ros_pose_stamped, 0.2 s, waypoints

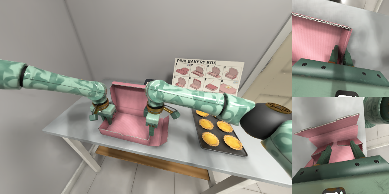R 482 41 58, -2 1 -100, -100 8 2, 59. L 492 292 22, 0 0 -100, 4 100 0, 15. Base. Head 12 37. Camera 196 17 459, 78 16 -61, 20 -98 0
right_pose: {position: {x: 0.4825, y: 0.0406, z: 0.0578}, orientation: {x: 0.679, y: -0.734, z: -0.011, w: 0.003}}
right_gripper: {position: 0.0590}
left_pose: {position: {x: 0.4919, y: 0.2921, z: 0.0223}, orientation: {x: -0.020, y: -1.000, z: 0.002, w: 0.000}}
left_gripper: {position: 0.0147}
base: {forward: 0.0000, left: 0.0000, turn_left: 0.000}
head: {pan: 0.205, tilt: 0.651}

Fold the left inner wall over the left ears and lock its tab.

right_pose: {position: {x: 0.4826, y: 0.0405, z: 0.0465}, orientation: {x: 0.681, y: -0.732, z: -0.005, w: 0.002}}
right_gripper: {position: 0.0625}
left_pose: {position: {x: 0.4940, y: 0.2941, z: 0.0229}, orientation: {x: -0.021, y: -1.000, z: 0.005, w: 0.001}}
left_gripper: {position: 0.0061}
base: {forward: 0.0000, left: 0.0002, turn_left: 0.001}
